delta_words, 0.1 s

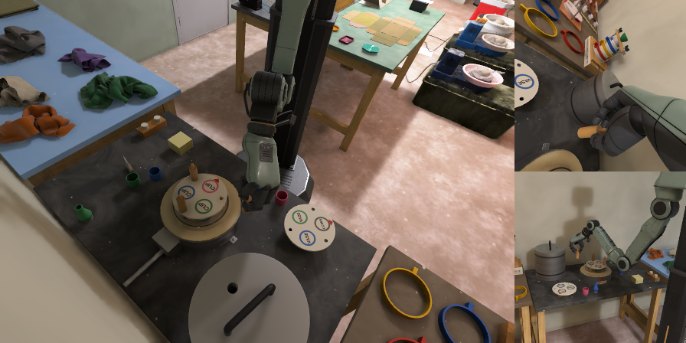R 21 554 366, -36 93 -12, 30 0 -95, 15, tips 20 38 148, 31 72 150, 9 74 150, -13 51 67. Base. Camera 816, 6 78 63, 100 -8 0

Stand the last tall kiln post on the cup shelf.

R left 36 down 9 away 38 cw 5 close 15t501509497i499495499m500495498r500499501 B500500500
